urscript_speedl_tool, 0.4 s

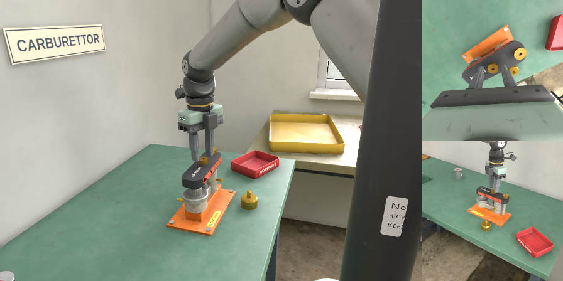R -33 321 744, 0 100 0, 73 0 69, 39. Camera 482, -1 36 93, 100 3 0

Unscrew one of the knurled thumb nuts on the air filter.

speedl(in_tool([-0.001, 0.001, 0.030, 0.00, 0.00, 0.00]), a=5)
rq_move(166)
